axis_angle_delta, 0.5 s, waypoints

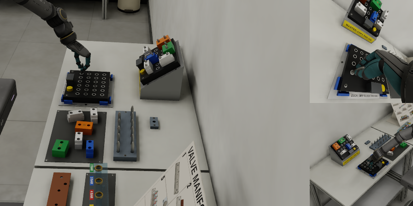R 416 256 62, -5 11 -99, 90 -42 -9, 3, tips 13 31 104, 18 48 105, 3 45 105. Base. Camera 568 -1222 880, 8 83 -55, 100 -5 8

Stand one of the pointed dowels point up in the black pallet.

position: -0.2 0.5 -1.0; rotation: -0.84 -0.54 0.00 7.6; gripper: 0.0; thumb: 0.1 0.4 -0.1; index: 0.0 -0.4 -0.1; middle: 0.0 -0.1 0.0
base: 0.0 0.0 0.0
